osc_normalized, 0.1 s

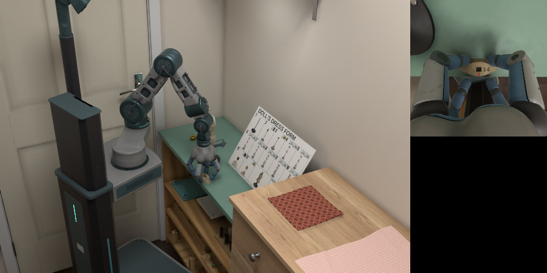R 329 -164 20, 0 0 -100, -90 -44 0, 53, tips 0 -36 158, 37 0 157, 0 36 157, -37 0 157. Base. Camera -1000 -1467 1300, 62 60 -50, 70 -71 0

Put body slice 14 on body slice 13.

[-0.015, 0.006, 0.000, 0.000, 0.000, 0.000, 0.33, 0.000, 0.000, 0.000, 0.000, 0.000, 0.000, 0.000, 0.000, 0.000, 0.000, 0.000, 0.000, 0.000, 0.000, 0.000]
